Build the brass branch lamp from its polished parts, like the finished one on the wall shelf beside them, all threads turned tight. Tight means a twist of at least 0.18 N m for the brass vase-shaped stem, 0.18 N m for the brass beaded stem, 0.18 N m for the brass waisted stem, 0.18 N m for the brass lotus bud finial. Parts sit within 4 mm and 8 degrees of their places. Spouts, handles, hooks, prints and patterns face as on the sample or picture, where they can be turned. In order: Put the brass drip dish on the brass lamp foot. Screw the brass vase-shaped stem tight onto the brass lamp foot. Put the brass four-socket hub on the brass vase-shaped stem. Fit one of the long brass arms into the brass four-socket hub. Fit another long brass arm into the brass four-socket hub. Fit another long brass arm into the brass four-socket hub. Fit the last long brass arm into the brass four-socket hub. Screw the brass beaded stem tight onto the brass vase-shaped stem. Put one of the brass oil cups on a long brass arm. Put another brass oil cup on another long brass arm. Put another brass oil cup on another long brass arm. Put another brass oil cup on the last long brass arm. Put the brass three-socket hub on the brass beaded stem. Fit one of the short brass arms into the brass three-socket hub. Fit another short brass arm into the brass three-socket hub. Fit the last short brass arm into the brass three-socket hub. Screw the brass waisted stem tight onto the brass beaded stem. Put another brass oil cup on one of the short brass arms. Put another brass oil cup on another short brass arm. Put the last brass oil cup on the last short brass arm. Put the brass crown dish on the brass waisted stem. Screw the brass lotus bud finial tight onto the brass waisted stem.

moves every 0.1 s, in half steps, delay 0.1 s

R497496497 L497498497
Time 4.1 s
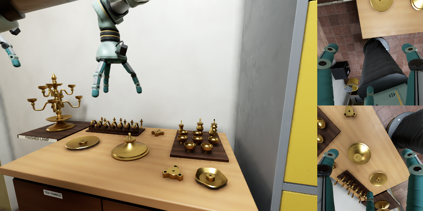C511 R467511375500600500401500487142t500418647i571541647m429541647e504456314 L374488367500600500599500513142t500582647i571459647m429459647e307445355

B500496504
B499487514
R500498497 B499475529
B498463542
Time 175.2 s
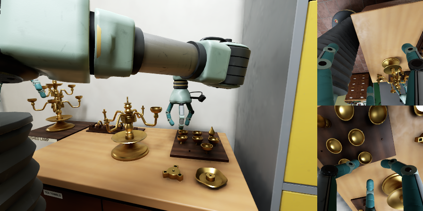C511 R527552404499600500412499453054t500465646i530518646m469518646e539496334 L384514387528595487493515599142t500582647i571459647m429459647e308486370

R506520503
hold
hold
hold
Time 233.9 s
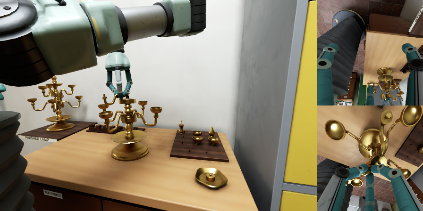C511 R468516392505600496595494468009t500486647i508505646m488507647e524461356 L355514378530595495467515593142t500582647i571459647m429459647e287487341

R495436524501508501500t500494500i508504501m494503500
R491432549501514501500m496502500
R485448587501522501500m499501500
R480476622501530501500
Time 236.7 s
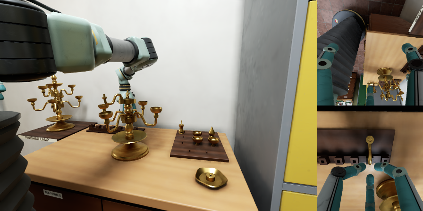C511 R460555448501600496570496429023t500480647i516509647m483510647e491479389 L355514378530595495467515593142t500582647i571459647m429459647e287487341

R499534499
R499536496
R499532496t500504500i496498500m503498500
Rt500505500m504498500
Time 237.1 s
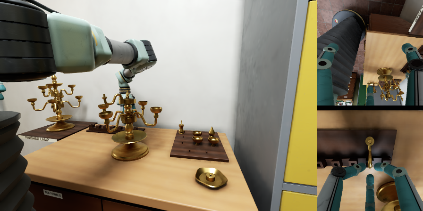C511 R460559448502600495569495428023t500480647i516509647m483510647e490482389 L355514378530595495467515593142t500582647i571459647m429459647e287487341

Rt500505500i495497500m504497500
Rt500505500i495497500m504497500
Rt500505500i495497500m504497500
Rt500504500m505498500
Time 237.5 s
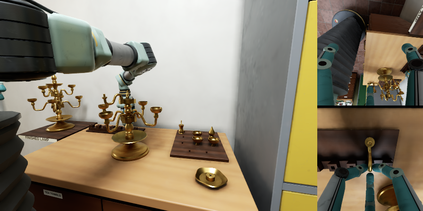C511 R460562448502600496569495428012t500486647i512507647m487507647e490483389 L355514378530595495467515593142t500582647i571459647m429459647e287487341

Rt500507496i489494493m510495494
Rt500514491i480488485m518490487
Rt500515491i480487485
R500494497t500511494i486490490m510494493
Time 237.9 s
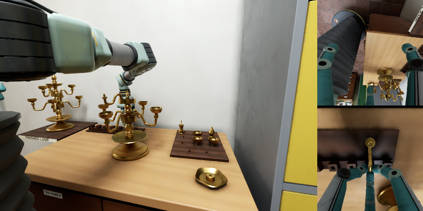C511 R460562448502600495569495428004t500489646i509506646m493504645e490483389 L355514378530595495467515593142t500582647i571459647m429459647e287487341

R500488497t500510495i487491491m509495494
R500470494500502500500m510495494
R500450489500506500500t500510494i487490490
R505416476501518501500e520452487
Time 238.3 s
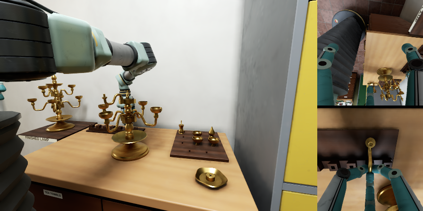C511 R460561448502600495569495428004t500489646i508506646m493504645e490483389 L355514378530595495467516593142t500582647i571459647m429459647e287487341

R510388461501530501500e535434476
R518360446503544500500t500513493i484488488m513493491
R522346433501554499500t500516490i480486484m517491488
R526336425500560500500t500519488i477484481m520489485
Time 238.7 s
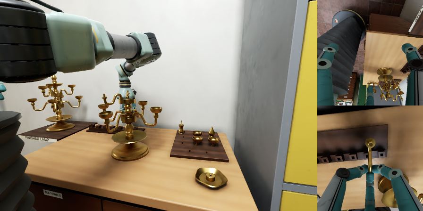C511 R461547444501600496560496420004t500489645i509506646m493504644e495474386 L355514378530595495467516593142t500582647i571459647m429459647e287487341

R527334420500564500500
R526334419500566500500i476483480m520489484
R526338416499570499500t500519488
R529352411497576500500i475483479m521489484
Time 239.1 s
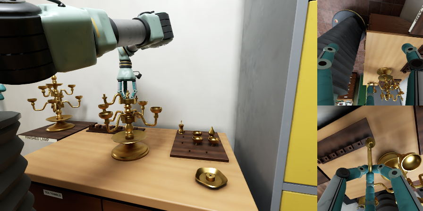C511 R465523434499600497532497405003t500490645i509506646m493504644e505463376 L355514378530595495467516593142t500582647i571459647m429459647e287487341

R534374398497584500500t500520488
R540414381497600500500
R546454365496612501500
R549496359496620501500
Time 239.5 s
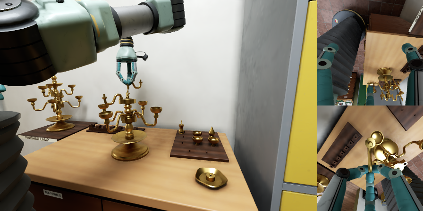C511 R470504420498600497491497400003t500490645i509506646m493504644e514456366 L355514378531595495467516593142t500582647i571459647m429459647e287487341

R549522362494616503500
R539538385496596501500
R527542415496572501500
R515534448497544500500t500519488i476482479
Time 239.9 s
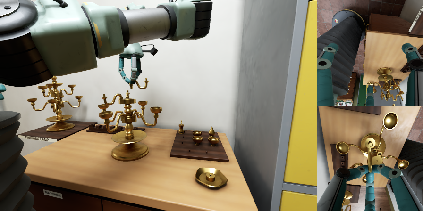C511 R478505400494600497437494422003t500490645i509506646m493504644e528466353 L356513378530595495467515593142t500582647i571459647m429459647e287487341

R507524472497524500500
hold
R499504493
hold
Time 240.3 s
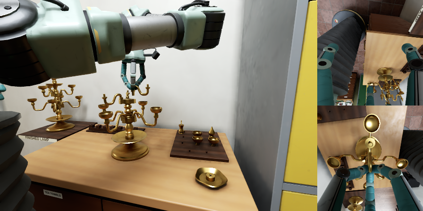C511 R480509394494600497423493436003t500490645i509506646m493504644e532472349 L355514378530595495467516593142t500582647i571459647m429459647e287487341

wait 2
Ri475481478
hold
R497498497
R497500497
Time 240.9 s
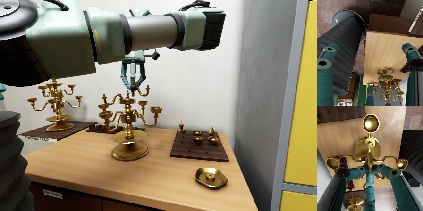C511 R480510394494600497423493436003t500490645i509505646m493504644e532472349 L355514378530595495467515593142t500582647i571459647m429459647e287487341

R497504497500502500500
R497508497
R499512496m520490485
R499514496
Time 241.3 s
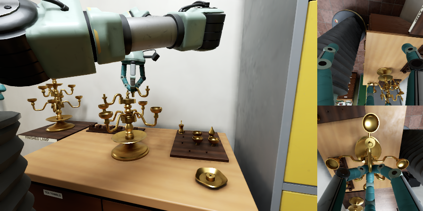C511 R480511394493600497423493437003t500490645i509505646m493504644e532472349 L355514378530595495467515593142t500582647i571459647m429459647e287487341

R499518496
R497522497
R497522497
R497518497
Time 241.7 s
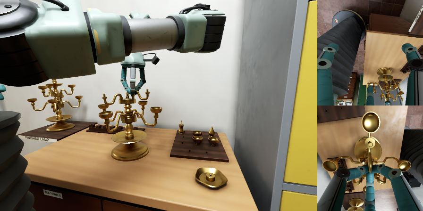C511 R479514394493600497423493437003t500490645i509505646m493504644e533474348 L355514378530595495467515593142t500582647i571459647m429459647e287487341

hold
hold
Ri476480478
R500498497
hold
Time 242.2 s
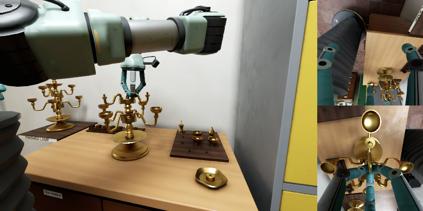C511 R479516394493600497423493437003t500490645i509505646m493504644e533475348 L355514378530595495467515593142t500582647i571459647m429459647e287487341

hold
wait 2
Rt500515491i480485484m516493490
Rt500505497i493494495m506497497
Rt500499500i501500500m499500500
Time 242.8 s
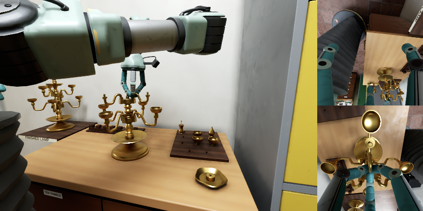C511 R479516394493600497423493437003t500490645i509505646m493504644e533475348 L355514378530595495467515593142t500582647i571459647m429459647e287487341

Rt500498500i502501500m498501500
R497496497t500497500i503501500m497502500
R497490497t500501500i499500500m499500500
R499474499500498500500t500496500i504502500m495503500
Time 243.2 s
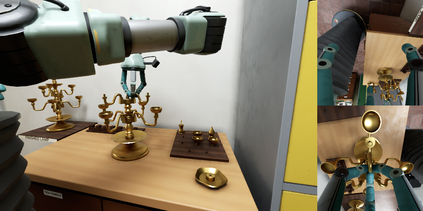C511 R480516394493600497423493437008t500487645i511507646m491505644e533475348 L355514378530595495467515593142t500582647i571459647m429459647e287487341

R503456500500494500500t500487500i512506500m487507501
R514444509501480499500t500484501i512506500m487508502e491468505
R527446521504460499500t500491501m490506502e491466502
R549474539506430500500t500497501
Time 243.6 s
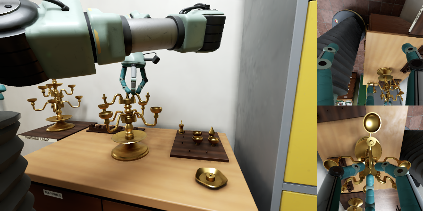C511 R480512394493600497424493435030t500475646i520511646m481510645e532473349 L355514378530595495467515593142t500582647i571459647m429459647e287487341

R571510557508402500500
R589546570508380500500
R600570579510366499500
R604584583509358498500
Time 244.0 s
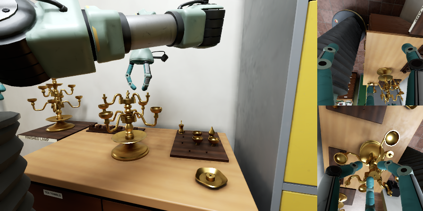C511 R489511402494600498457495410038t500472647i523513646m477513646e532471348 L355514378531595495467515593142t500582647i571459647m429459647e287487341

R606588585509354498500e491522525
R606590585509354498500e486522532
R604590583509354498500e480520540
R604592583509354498500
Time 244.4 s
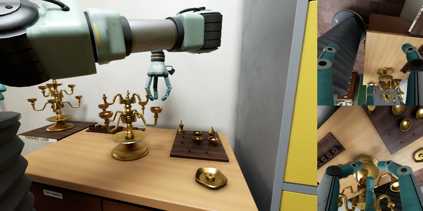C511 R504524415496600498528499404038t500472647i524513646m477513646e532475350 L355513378530595495467515593142t500582647i571459647m429459647e287487341

R604590583507354499500
R602588580506358497500
R596584577506366497500
R581576567506384497500
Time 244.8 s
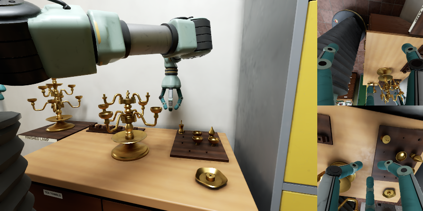C511 R520538428498600498585501448038t500472647i524513646m477513646e527476358 L355514378530595495467515593142t500582647i571459647m429459647e287487341

R566564554506406497500
R543546534504436499500
R525528518504462499500
hold
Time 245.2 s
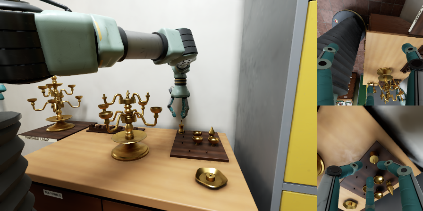C511 R532549437499600499600501499038t500472647i524513646m477513646e520480368 L355514378530595495467515593142t500582647i571459647m429459647e287487341

R503504500501492499500
hold
hold
hold
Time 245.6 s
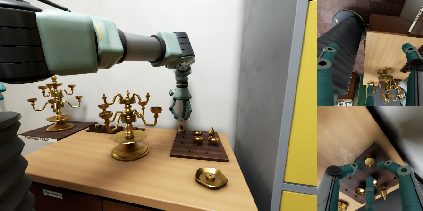C511 R533551438499600500600501507038t500472647i524513646m477513646e518481369 L355513378530595495467515593142t500582647i571459647m429459647e287487341

hold
R496500496
R494506497
R493520495
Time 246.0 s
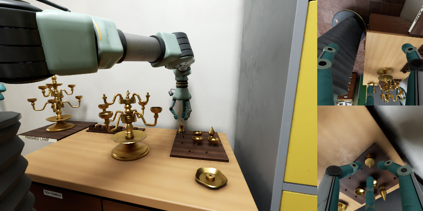C511 R533551439500600500600500507038t500472647i524513646m477513646e518481370 L355514378530595495467516593142t500582647i571459647m429459647e287487341

R494532497501500499500
R496540496
R497544497
R499538496
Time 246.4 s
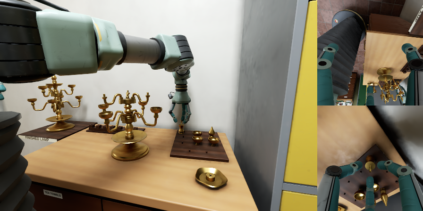C511 R533556439500600500600500507038t500472647i524513646m477513646e518483370 L355514378530595495467515593142t500582647i571459647m429459647e287487341

R499530496t500504500i497499500m503498500
Rt500508500i493496500m506497500
R497508494t500506498i493496497m508496497
Rt500503500i498499500m502499500
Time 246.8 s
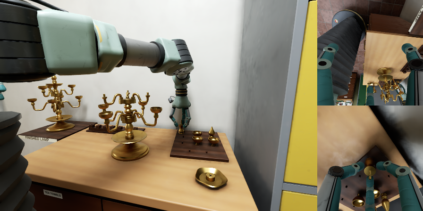C511 R533561439500600500600500507029t500478647i520511646m480511646e517486371 L355514378530595495467515593142t500582647i571459647m429459647e287487341

R497498494t500504501i497498501
Rt500503501i503502502m498501501
Rt500503499i496498499m504497499
Rt500511494i486492492m515491493
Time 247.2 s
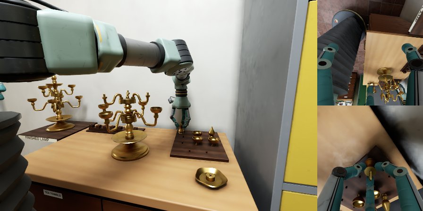C511 R533562438500600500600500507025t500481647i518511647m481511646e518486370 L355514378530595495467515593142t500582647i571459647m429459647e287487341

Rt500517491i478487487m523487487
hold
hold
R497490497
R496486496
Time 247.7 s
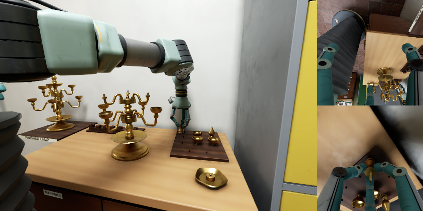C511 R533562438500600500600500507019t500483645i516509645m484509645e518486370 L355514378530595495467515593142t500582647i571459647m429459647e287487341

R495470494500498500500
R488452490500494500500
R471424478500482500500t500516492i480489488m521488487
R451402461500468500500
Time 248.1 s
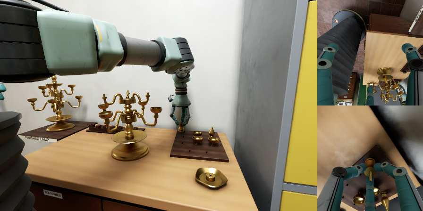C511 R532558438500600500600500509019t500483645i516509645m484509645e518485370 L355514378530595495467516593142t500582647i571459647m429459647e287487341

R426386443500452500500
R408380430500440500500
R393378419500430500500
R386380415500424500500
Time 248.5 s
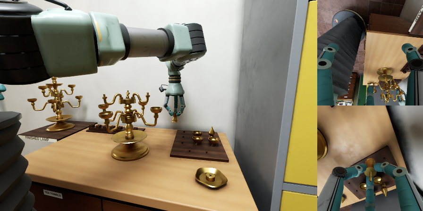C511 R522543431500600501595500532019t500484645i516509645m484509645e525478361 L355513378530595495467516593142t500582647i571459647m429459647e287487341

R382380413500422500500
R382380413499420501500
R380380412497420500500t500515492i481489489
R380380412497420500500
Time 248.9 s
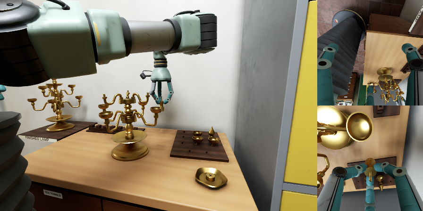C511 R505525419500600501575499566019t500484645i516509645m484509645e530474353 L355514378530595495467516593142t500582647i571459647m429459647e287487341

R379382410497420500500
R380386412499422501500
R386404415499424501500
R394426421499430501500
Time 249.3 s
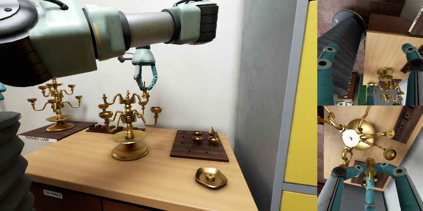C511 R487509406500600501543499590019t500484645i516509645m484509645e530468351 L355514378530595495467516593142t500582647i571459647m429459647e287487341

R415460434499442499500
R437488452499458499500
R462506470
R479510484499488501500
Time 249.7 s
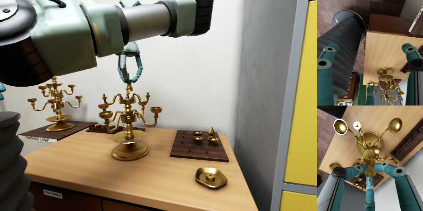C511 R475503397500600501514499599019t500484645i516509645m484509645e527462353 L355514378530595495467516593142t500582647i571459647m429459647e287487341

R492506491
hold
hold
hold
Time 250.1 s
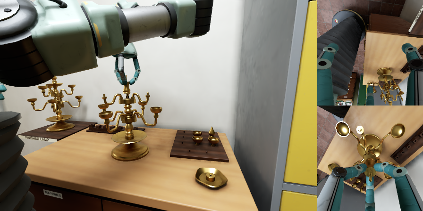C511 R473504396499600500511500599019t500484645i516509645m484509645e527463353 L355514378530595495467515593142t500582647i571459647m429459647e287487341

R497498497
R500500497
R500504497
R502508496
R500510494
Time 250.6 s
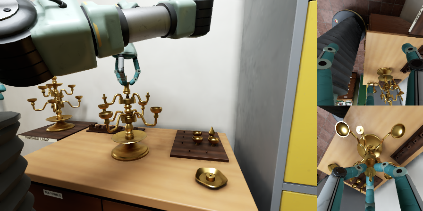C511 R473505396499600500511500599019t500484645i516509645m484509645e527463353 L355514378530595495467515593142t500582647i571459647m429459647e287487341

R499512496
R499512496501500499500
R499512496
R499510496
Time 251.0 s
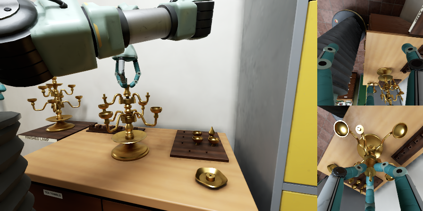C511 R473507396500600500511500599019t500484645i516509645m484509645e527464353 L355514378530595495467515593142t500582647i571459647m429459647e287487341

R499508496500502500500
R499504499500514500500
R499500499500534500500m521487487
R499498499500568500500
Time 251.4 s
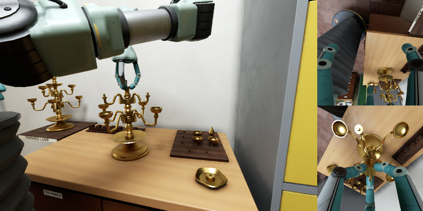C511 R473509396500600500514500599019t500483645i516508645m484509645e528465353 L355514378530595495467515593142t500582647i571459647m429459647e287487341

R499498499500602500500
R499498499500630500500
R497498497500646500500
R499498496499656499500
